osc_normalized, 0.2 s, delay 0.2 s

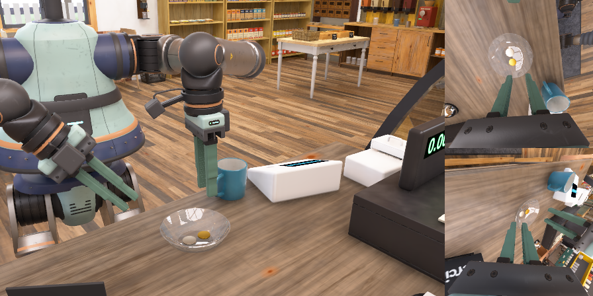R 506 16 978, 19 65 -74, -3 76 65, 12. L 517 159 975, 3 3 -100, -100 4 -3, 29. Camera 1078 -116 1299, -81 44 -38, 47 88 1

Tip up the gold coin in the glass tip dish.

[0.002, 0.001, -0.005, 0.011, -0.003, 0.000, 0.71, 0.016, -0.022, -0.029, -0.007, 0.006, 0.022, 0.29]
